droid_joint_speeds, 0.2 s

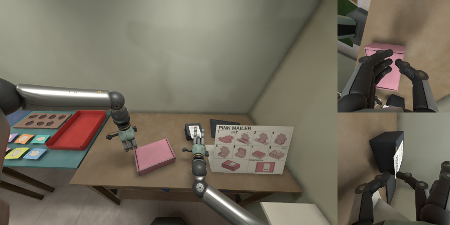R joints 4 24 -51 101 58 -29 10, 589 -199 78, 94 -20 -29, 30 2 96, 12, tips 0 -17 143, 23 100 131, 0 12 144, -23 99 133. L joints 108 36 -125 103 -64 15 -5, 500 218 153, -10 -4 -99, 92 37 -11, 5, tips 0 12 145, 23 -11 147, 0 -10 146, -23 -11 147. Torso joints 797. Base. Head 0 41. Camera 139 1 732, 75 0 -66, 0 -100 0

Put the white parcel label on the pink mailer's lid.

[0.11, -0.06, 0.05, -0.16, -0.13, -0.02, 0.08, 0.94, 0.000, -0.003, 0.005, 0.000, 0.008, -0.003, 0.000, 0.005, 0.004, 0.000, 0.000, 0.000, 0.00, 0.00, 0.00, 0.01, 0.00, 0.00, 0.00, 0.96, 0.000, 0.000, 0.000, 0.000, 0.000, 0.000, 0.000, 0.000, 0.000, 0.000, 0.000, 0.000, 0.000, 0.000, 0.000, 0.00, 0.00, 0.00]
